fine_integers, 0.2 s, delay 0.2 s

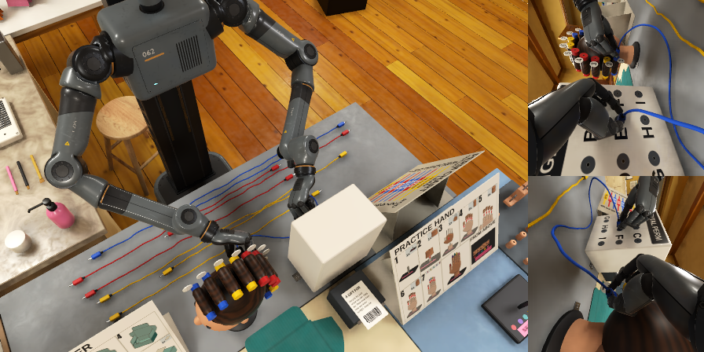R 673 -109 114, 74 -7 -67, 28 94 20, 4, tips 16 32 123, 25 59 125, 6 45 63, -14 43 57. L 666 121 123, 73 8 -68, -28 94 -20, 3, tips 14 -32 123, 25 -59 125, 6 -45 64, -14 -43 56. Camera 1031 -274 1196, -45 29 -84, 56 83 -1
67290,-10895,11412,4307,22694,909,362,1566,3205,12279,2460,5931,12498,560,4502,6346,-1359,4324,5652,66615,12075,12346,-4308,22801,-851,301,1355,-3223,12292,2454,-5855,12461,560,-4494,6382,-1354,-4254,5623

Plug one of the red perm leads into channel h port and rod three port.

61652,-16097,14515,6086,21958,671,1145,1667,2680,12279,2562,6604,12430,560,4486,6986,-1356,4047,6343,62179,12532,18279,-6010,22357,-103,1141,1549,-2714,12292,2506,-6525,12457,560,-4478,7023,-1352,-3990,6300
